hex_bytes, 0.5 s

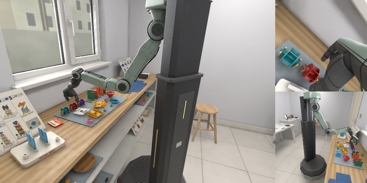R -504 501 1093, 13 98 12, -92 7 38, 52, tips 20 7 149, 20 103 150, 8 53 90, -13 48 79. Base. Camera 595, 1 35 94, 100 -4 0

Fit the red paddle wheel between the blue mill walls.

81780A890800800800A2F8008587FF8017987FF8008007EE8008007F3800800800
